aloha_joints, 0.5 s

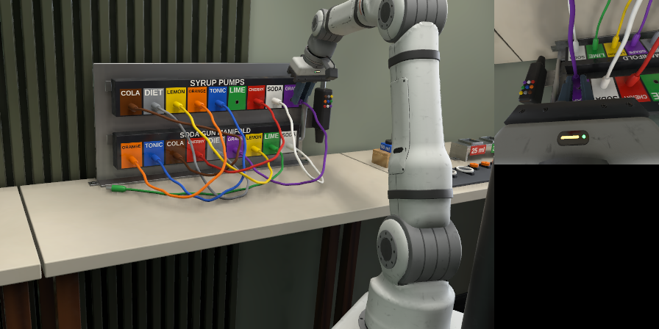R joints 42 13 88 8 51 -18, 516 -385 202, 42 -23 -88, 48 88 -1, 14. Torso joints 278. Base. Camera -145 845 421, 53 -80 -28, -82 -57 5
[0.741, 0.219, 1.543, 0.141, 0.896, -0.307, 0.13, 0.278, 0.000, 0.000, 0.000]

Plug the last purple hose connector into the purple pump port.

[0.729, 0.300, 1.441, 0.138, 0.900, -0.295, 0.00, 0.278, 0.000, 0.000, 0.000]
